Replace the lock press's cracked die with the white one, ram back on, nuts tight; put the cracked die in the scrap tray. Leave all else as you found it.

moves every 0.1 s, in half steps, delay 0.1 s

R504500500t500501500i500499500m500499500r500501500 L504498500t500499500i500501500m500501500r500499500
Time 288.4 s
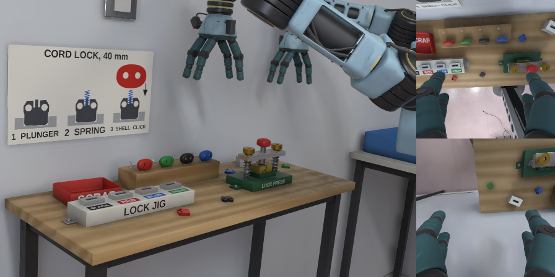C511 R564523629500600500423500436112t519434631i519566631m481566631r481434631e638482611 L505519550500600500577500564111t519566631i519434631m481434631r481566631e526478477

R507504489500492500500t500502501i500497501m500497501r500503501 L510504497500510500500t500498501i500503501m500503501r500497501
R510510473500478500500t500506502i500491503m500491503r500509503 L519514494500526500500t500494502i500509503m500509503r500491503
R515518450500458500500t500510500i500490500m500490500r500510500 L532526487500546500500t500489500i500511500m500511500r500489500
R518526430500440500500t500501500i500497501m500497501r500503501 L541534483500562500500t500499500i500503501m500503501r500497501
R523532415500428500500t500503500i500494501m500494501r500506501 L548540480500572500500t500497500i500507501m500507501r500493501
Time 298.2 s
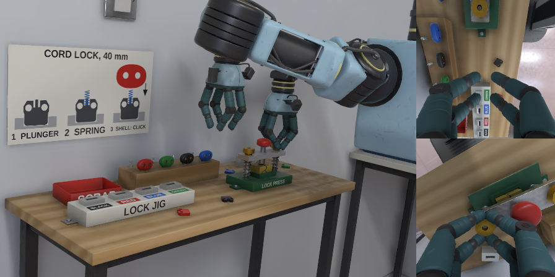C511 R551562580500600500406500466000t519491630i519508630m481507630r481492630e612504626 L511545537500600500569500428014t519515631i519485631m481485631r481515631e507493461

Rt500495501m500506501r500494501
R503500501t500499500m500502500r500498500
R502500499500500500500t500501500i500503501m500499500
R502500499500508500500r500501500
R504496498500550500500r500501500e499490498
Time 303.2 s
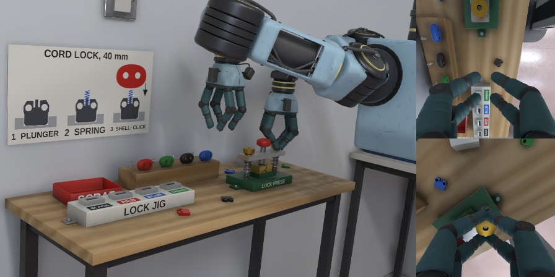C511 R551562580500600500596500528000t519495629i519506630m481506629r481494630e612496625 L511545537500600500569500428014t519515631i519485631m481485631r481515631e507493461

R503498501501332502500
R503498501500332500500
R503498501500332500500
R502498499500330500500
R502498499498330501500e501508502
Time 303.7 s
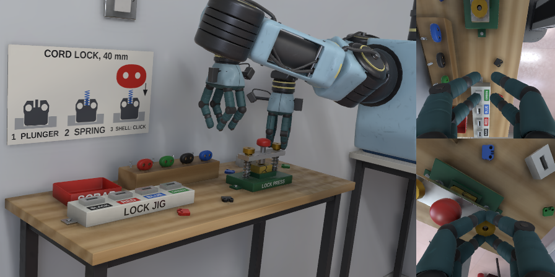C511 R551562580500600500517500599000t519495629i519506630m481505629r481494630e612499626 L511545537500600500569500428014t519515631i519485631m481485631r481515631e507493461

R502498499500330500500
R502498499500332500500
R502498499500332500500
R503498501500332500500
R503498501500330500500
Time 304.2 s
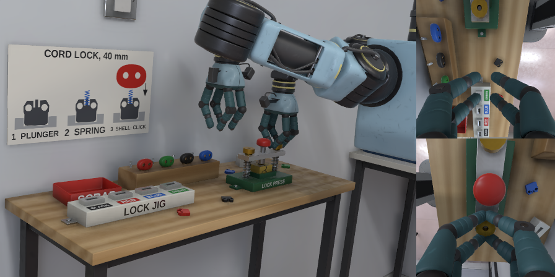C511 R551562580500600500412500548000t519495629i519506630m481505629r481494630e612502626 L511545537500600500569500428014t519515631i519485631m481485631r481515631e507494461

R503498501500338500500
R503496501500380500500t500503499i500492496m500493497r500509496
Rt500496501i500501499m500502500r500499499
Rt499491502i500507501m500508502r500493501
Rt499491502i500508501m500509502r500492501
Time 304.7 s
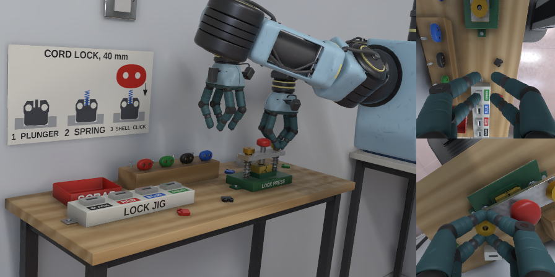C511 R551562580500600500406500467000t519493630i519507630m481507630r481492630e612503627 L511545537500600500569500428014t519515631i519485631m481485631r481515631e507493461

R502496499500496500500t499492501i500508501m500509502r500493501
Rt500495501m500507501
Rt500498500i500501500m500502500r500499500
Rt500501500m500499500
R504498498500508500500r500501500
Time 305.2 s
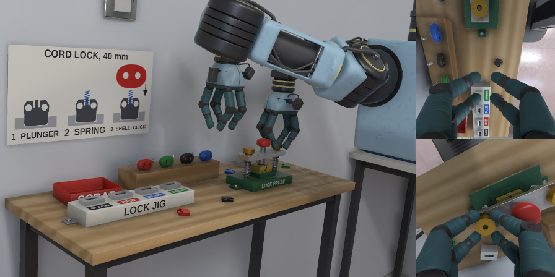C511 R551562580500600500407500464014t519484631i519514631m481516631r481485631e612503626 L511545537500600500569500428014t519515631i519485631m481485631r481515631e507493461

R504496498500550500500
R504492500500598500500t500501500e502484499
R503490501500638500500
R503490501500658500500
R503492501500664500500
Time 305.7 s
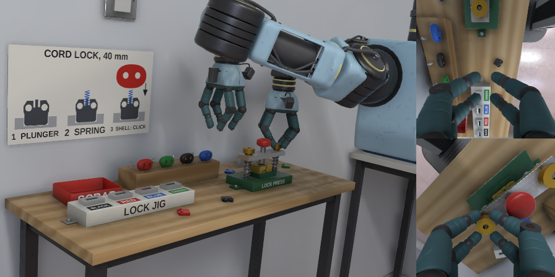C511 R551561580500600500400500502012t519486631i519514631m481514631r481486631e612502626 L511545537500600500569500428014t519515631i519485631m481485631r481515631e507494461

R504494500500668500500
R504496500500668500500
R502498499500668500500
R502500499501668502500
R502500499501668502500
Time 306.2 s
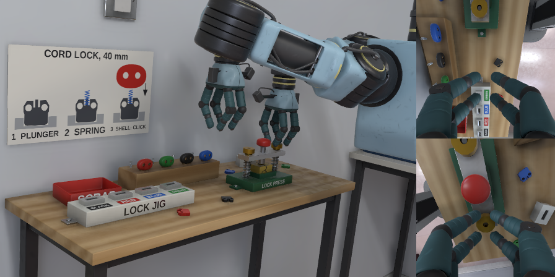C511 R551560580500600500468500595012t519486631i519514631m481514631r481486631e612499626 L511545537500600500569500428014t519515631i519485631m481485631r481515631e507493461

R504500500500670500500e500480496
R504498500500670500500
R503498501500670500500
R502498499500668500500
R502500499500668500500
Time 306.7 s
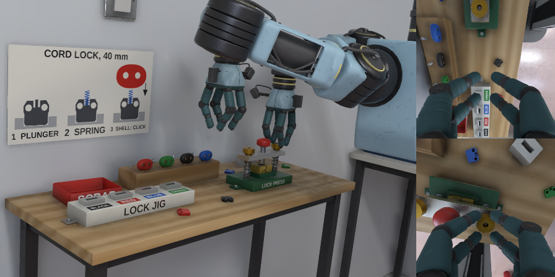C511 R551560580500600500563500578012t519486631i519514631m481514631r481486631e613496625 L511545537500600500569500428014t519515631i519485631m481485631r481515631e507493461

R502500499500668500500
R503498501500668500500
R504498500500668500500e501474493
R504500498500668500500
R502502499500670500500
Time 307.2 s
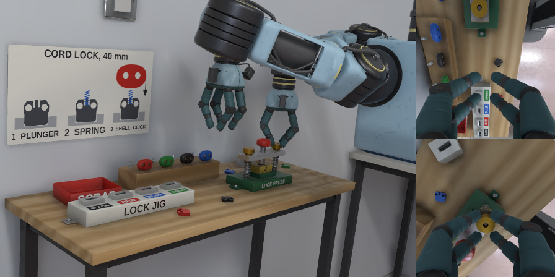C511 R551560580500600500597500477012t519486631i519514631m481514631r481486631e613492625 L511545537500600500569500428014t519515631i519485631m481485631r481515631e507493461

R502504499500670500500
R503508501500670500500
R503508501500668500500
R503508501500660500500t500506500i500495500m500494500r500505500
R503506501500618500500
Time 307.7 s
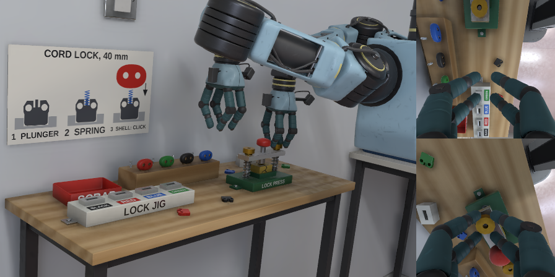C511 R551561580500600500521500402012t519486631i519514631m481514631r481486631e612488623 L511545537500600500569500428014t519515631i519485631m481485631r481515631e507493461

R503504501500570500500t500506500i500495500m500494500r500505500
Rt500500499i500501500m500499499r500505500
Rt500504498i500496498m500494497r500504498
R502502499t500509496i500490495m500488494r500509495
Rt500511496i500486494m500484493r500512494
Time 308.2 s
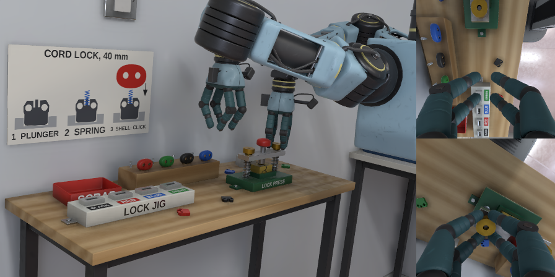C511 R551562580500600500470500405004t519490631i519510631m481510631r481491631e612486622 L511545537500600500569500428014t519515631i519485631m481485631r481515631e507493461

Rt500508497i500489496m500488495r500510496
hold
R504500500500492500500
R504500500500450500500r500509496
R504500500500402500500
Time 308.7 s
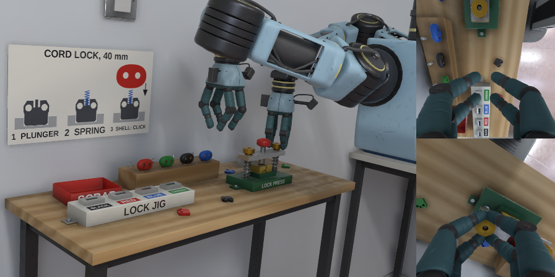C511 R551562580500600500470500405000t519494630i519508630m481506630r481493630e612486622 L511545537500600500569500428014t519515631i519485631m481485631r481515631e507493461

R504498500498364501500
R504498500498344501500e500522509
R503498501500336500500t499506497i500489495m500489495r500511495
R503498501501332502500t499507496i500488494m500488494r500513494
R503500501501332502500t499508496i500487493m500487493r500513493
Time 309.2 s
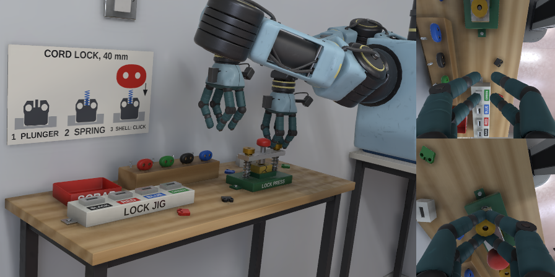C511 R551562580500600500549500413000t519494630i519507630m481506630r481493630e612490623 L511545537500600500569500428014t519515631i519485631m481485631r481515631e507493461

R503498501501330502500
R503498501500330500500i500487494
R502498499500330500500m500488494
R502498499500332500500
R502498499500332500500e499514503
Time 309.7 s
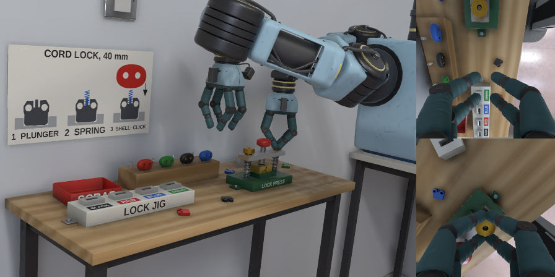C511 R551562580500600500600500506000t519495629i519507630m481506629r481493630e612494625 L511545537500600500569500428014t519515631i519485631m481485631r481515631e507493461

R502498499501332502500
R502498499500330500500
R502498499500330500500
R502498499498330501500
R503498501498332501500
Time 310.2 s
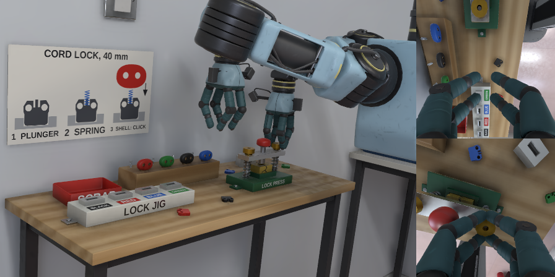C511 R551562580500600500538500593000t519495629i519507630m481506629r481493630e612497625 L511545537500600500569500428014t519515631i519485631m481485631r481515631e507493461

R502498499498332501500
R502498499500332500500e502510504
R502498499500332500500
R502498499500330500500
R504498498500330500500
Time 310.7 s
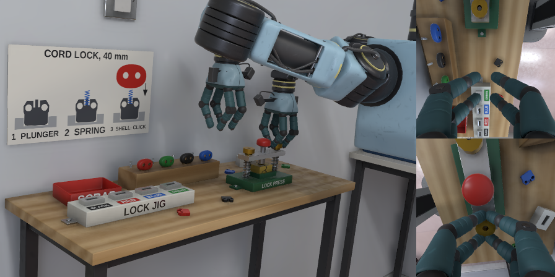C511 R551562580500600500433500574000t519495629i519507630m481506629r481493630e612500626 L511545537500600500569500428014t519515631i519485631m481485631r481515631e507493461

R504498498500330500500
R504498498500340500500i500488494
R504498498500382500500t499503498i500492496m500493496r500508496
R504496498500430500500t499496500i500500499m500501499r500500499
Rt499492501i500506501m500508501r500494501
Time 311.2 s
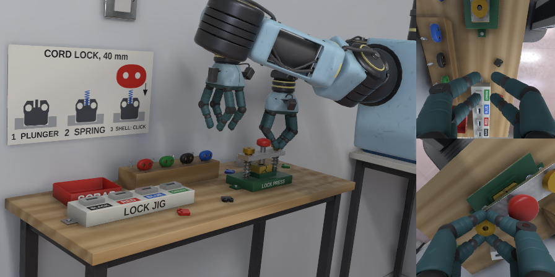C511 R551562580500600500403500478000t519495629i519507630m481506629r481493630e612503626 L511545537500600500569500428014t519515631i519485631m481485631r481515631e507493461

Rt500492502i500507502m500508502r500493502
Rt500493502i500507502m500508502r500493502
Rt500495501m500507502r500495501
Rt500499500i500501500r500499500
Rt500501500m500502501
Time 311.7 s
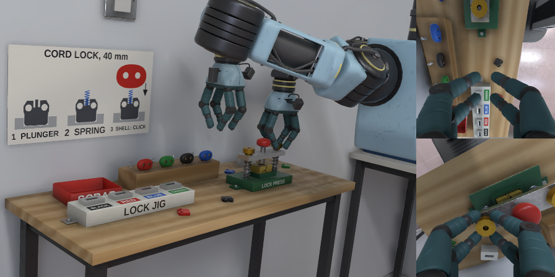C511 R551562580500600500406500465013t519485631i519514631m481515631r481485632e612503626 L511545537500600500569500428014t519515631i519485631m481485631r481515631e507493461

R503498501500508500500m500499500
R501496502500550500500m500498500e503492501
R501492502500598500500m500498499
R503490501500636500500
R503488501500656500500
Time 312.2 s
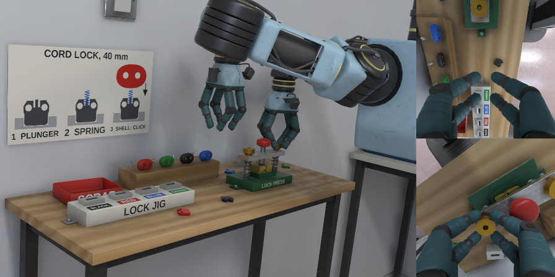C511 R551561580500600500400500493012t519486631i519514631m481515631r481485631e612501626 L511545537500600500569500428014t519515631i519485631m481485631r481515631e507493461

R503492501500664500500
R503494501500668500500e501482497
R503498501500668500500
R503498501501668502500
R504498498501668502500
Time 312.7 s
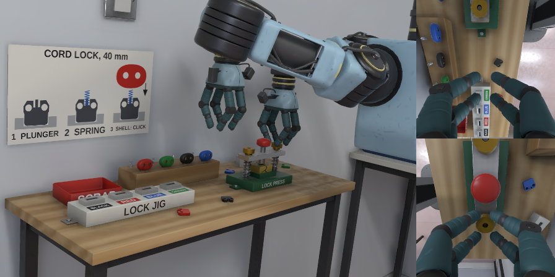C511 R551560580501600500438500579012t519486631i519514631m481514631r481485631e612499626 L511545537500600500569500428014t519515631i519485631m481485631r481515631e507493461

R504498500500670500500
R504498500500670500500e500480496
R502500499500670500500
R502500499500668500500
R502500499500668500500
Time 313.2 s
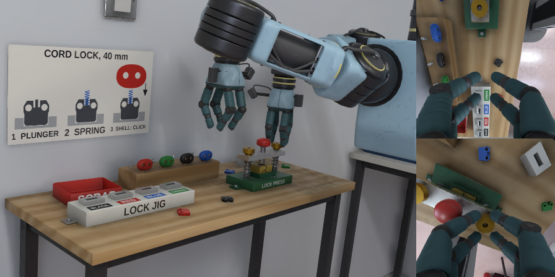C511 R551560580500600500544500590012t519486631i519514631m481514631r481485631e613496625 L511545537500600500569500428014t519515631i519485631m481485631r481515631e507493461

R502498499500668500500
R503498501500668500500
R504498500500670500500e500474491
R504500500500670500500
R503500501500668500500
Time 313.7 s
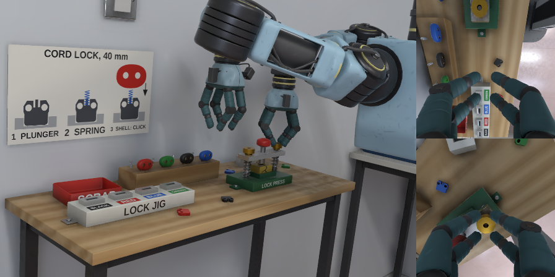C511 R551560580500600500599500488012t519486631i519514631m481514631r481485631e613491624 L511545537500600500569500428014t519515631i519485631m481485631r481515631e507493461

R502500499500668500500
R502504499500668500500
R502506499500670500500
R503510501500670500500e498474486
R503508501500660500500t500506500i500495500m500495500r500506500e498474486
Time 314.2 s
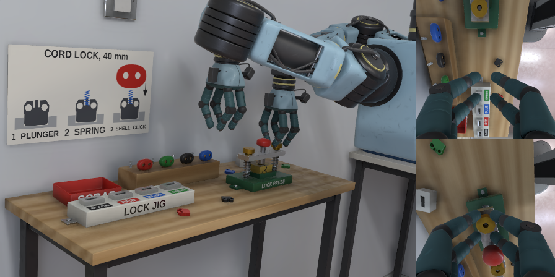C511 R551561580500600500543500410012t519486631i519514631m481514631r481485631e613487623 L511545537500600500569500428014t519515631i519485631m481485631r481515631e507493461

R504508500500618500500e497480488
R503504501500570500500t500506500i500499500r500506500
Rt500501500i500502500m500499500
Rt500505497i500494497m500493497r500506497
R502502499t500509495i500487494m500487494r500510494
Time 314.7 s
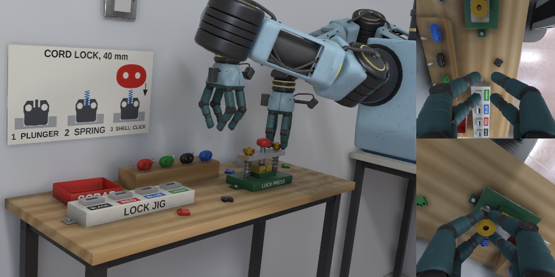C511 R551562580500600500471500404005t519490632i519512631m481512632r481491632e612484621 L511545537500600500569500428014t519515631i519485631m481485631r481515631e507493461

Rt500510495i500484493m500485493r500512494
Ri500487494m500488494
Ri500489495m500491496
R503498501498492501500t499504498i500491496m500493497r500508496
R503498501498450501500
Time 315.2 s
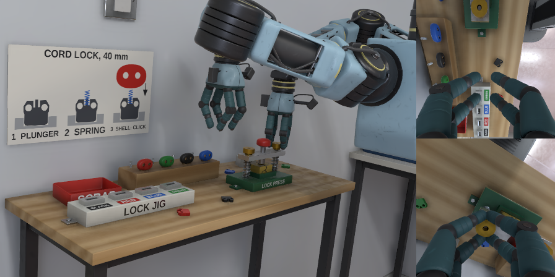C511 R551562580500600500469500405000t519495629i519508630m481507629r481494630e612484620 L511545537500600500569500428014t519515631i519485631m481485631r481515631e507493461

R502498499500402500500t499504499i500491497
R502498499500362500500
R502498499500344500500
R503498501500336500500t499506497i500489495m500491496r500511495
R503498501501332502500t499507497i500487494m500489495r500512494
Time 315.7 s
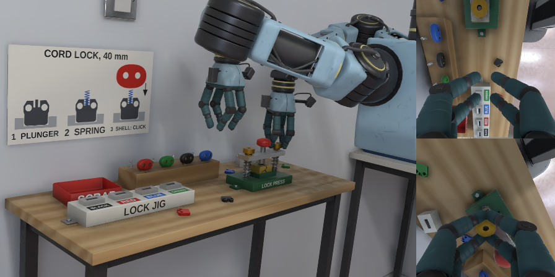C511 R551562580500600500539500408000t519494630i519508630m481507629r481493630e612488623 L511545537500600500569500428014t519515631i519485631m481485631r481515631e507493461

R503498501501332502500t499507496i500486493m500488494r500513493
R504498500501330502500
R504498500500332500500r500513494e501518506
R503498501500330500500
R503498501500332500500
